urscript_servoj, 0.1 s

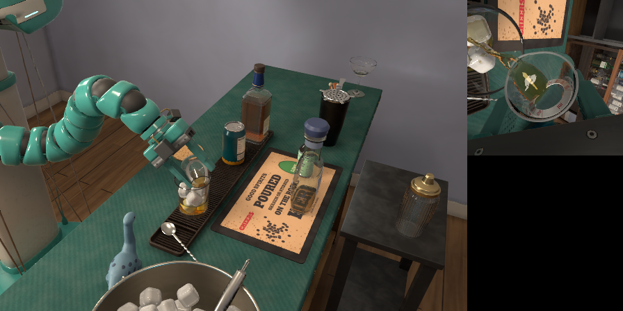R joints 27 21 -30 21 -34 -34 -116, 840 -142 164, 74 7 -67, 62 33 72, 56. Torso joints 602. Camera 1197 -766 722, -33 75 -58, 90 43 4
servoj([0.4650, 0.3667, -0.5224, 0.3593, -0.5992, -0.5908, -2.0204])
rq_move(124)
set_torso([0.602])

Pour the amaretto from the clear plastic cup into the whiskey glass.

servoj([0.4424, 0.3463, -0.5377, 0.3732, -0.6522, -0.5665, -2.1546])
rq_move(135)
